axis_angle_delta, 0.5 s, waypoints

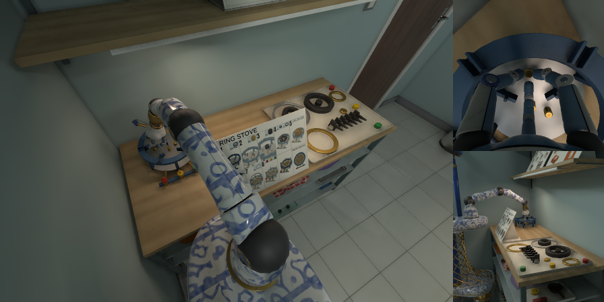R 720 158 860, 17 31 -94, 45 -87 -20, 16, tips 0 -17 147, 14 9 146, -13 8 146. Base. Camera 7 117 1599, 55 -28 -79, -46 -89 0

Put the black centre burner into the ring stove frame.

position: 0.0 -0.4 1.0; rotation: -0.05 0.86 0.50 0.1; gripper: 3.0; thumb: 0.0 -0.9 0.0; index: 0.8 0.4 0.1; middle: -0.9 0.5 0.1
base: 0.0 0.0 0.0
